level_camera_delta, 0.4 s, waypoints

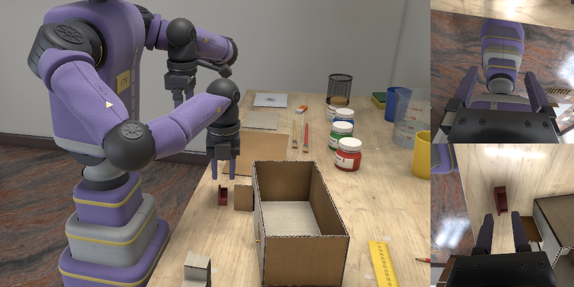R 11 418 703, 0 100 0, 100 0 -3, 26. L -76 324 836, 0 100 0, -23 0 -97, 68. Camera 1246, -1 44 90, 100 2 0

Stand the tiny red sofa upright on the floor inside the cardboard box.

R499552501500501500512 L500500500
